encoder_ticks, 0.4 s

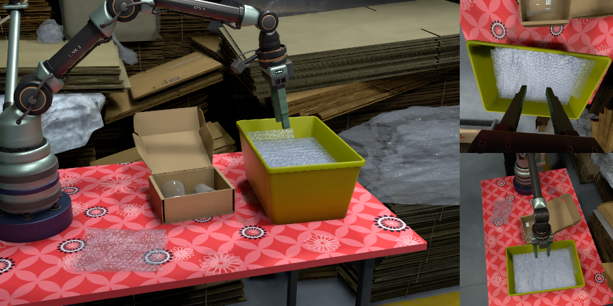R joints 2 42 60 66 1, 578 -18 201, 20 -1 -98, 4 100 0, 40. Camera 143 -1169 605, 24 90 -37, 97 -26 0
2069,2529,2731,2801,2056,40

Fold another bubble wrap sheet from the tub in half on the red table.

2061,2667,2587,2840,2059,40
